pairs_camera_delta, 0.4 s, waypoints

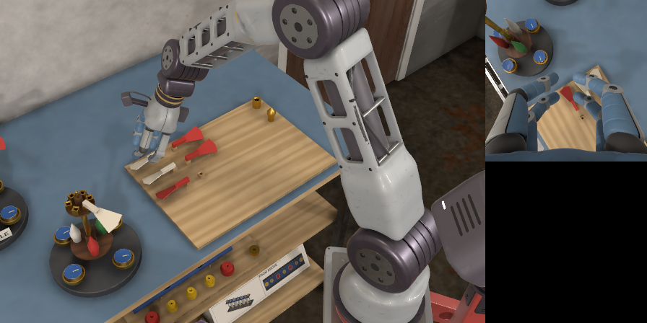R -216 -28 1297, -42 67 61, -14 -71 69, 21, tips 19 -19 146, 18 19 147, -18 19 146, -18 -19 147. Camera 1906, 0 -69 -73

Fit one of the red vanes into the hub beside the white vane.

position x=+65 y=-18 z=+135 rotation rx=-0.1 ry=-21.2 rz=-20.2 grip=-1 index index_x=+0 index_y=+0 index_z=+0 middle middle_x=+0 middle_y=+0 middle_z=+0 ring ring_x=+0 ring_y=+1 ring_z=+0
